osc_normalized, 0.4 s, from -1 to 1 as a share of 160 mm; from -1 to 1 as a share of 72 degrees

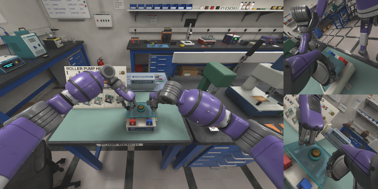R 498 -65 125, 0 1 -100, 97 23 0, 16, tips 16 31 124, 23 60 125, 6 64 125, -10 43 56. L 497 79 126, 0 0 -100, 35 94 0, 15, tips 16 -31 124, 25 -60 125, 5 -60 124, -10 -43 55. Base. Head 0 41. Camera 135 1 546, 75 0 -66, 0 -100 0

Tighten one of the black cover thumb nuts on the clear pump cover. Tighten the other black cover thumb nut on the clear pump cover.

[-0.003, -0.003, 0.001, -0.001, 0.003, -0.114, 0.98, 0.000, 0.000, 0.000, 0.000, 0.000, 0.000, 0.000, 0.000, 0.000, 0.000, 0.000, 0.000, 0.003, 0.002, 0.000, -0.002, 0.001, -0.095, 1.00, 0.000, 0.000, 0.000, -0.002, -0.007, 0.004, 0.000, 0.000, 0.000, 0.000, 0.000, 0.000, 0.000, 0.000, 0.000, 0.000, 0.000]
